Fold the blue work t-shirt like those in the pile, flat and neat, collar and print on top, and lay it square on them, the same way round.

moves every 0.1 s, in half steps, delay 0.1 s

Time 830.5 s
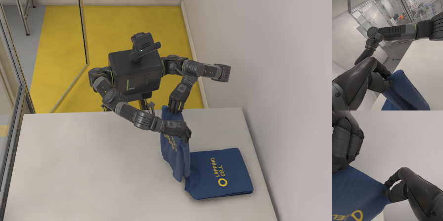C549 R546818486550587500587450499003t519535625i522553626m509553628r487548622l472549610e463824540 L532818524483594471548533581002t513466624i522448626m503448626r487451622l472451609e599825601

R491498499 L500498497499508502500
R491502496500502497500 L499498494498510503500
R492500494499504494500 L499498494498514503500
R492500494499504494500 L500498493495516504500
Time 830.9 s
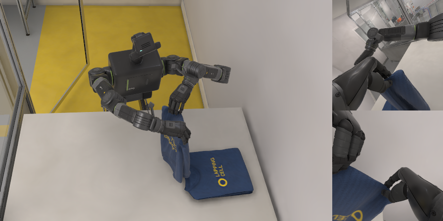C549 R546818485551586499586449498003t519535625i522553626m509553628r487548622l472549610e461826538 L532818523480594471551535579002t513466624i522448626m503448626r487451622l473451609e599827600

R489500492499504494500 L500500490496520505500
R487498491500506493500 L500498490496522505500
R488498489499506492500 L501500488496524505500
R487500488499506492500 L501500486494526505500
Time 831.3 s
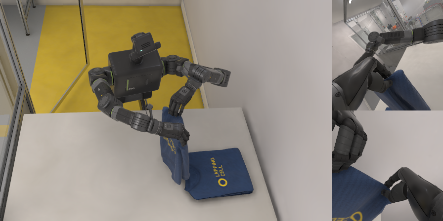C549 R545819483554584497584446495003t519535625i522553626m509553628r487548622l472549610e457830535 L532819521474592472560538570002t514466624i522448626m503448626r487451622l473451609e599831597

R488500486499506492500 L502500484495526506500
R486500485499506492500 L503500485495528506500
R488500486499506492500 L501500486495528506500
R488500486499506492500 L501500486495528506500
